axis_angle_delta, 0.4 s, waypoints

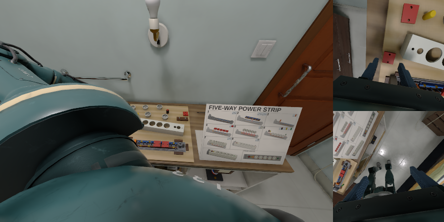R 367 -196 438, 0 0 -100, 0 -100 0, 110. L 163 562 64, 0 0 -100, 64 -77 0, 52. Base. Head 47 45. Camera 85 60 601, 48 52 -70, 73 -68 0

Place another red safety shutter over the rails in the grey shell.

right position: 0.0 0.0 0.0
left position: 0.1 0.0 -3.9; rotation: 0.10 -0.17 0.98 0.3
base: 0.0 0.0 0.0
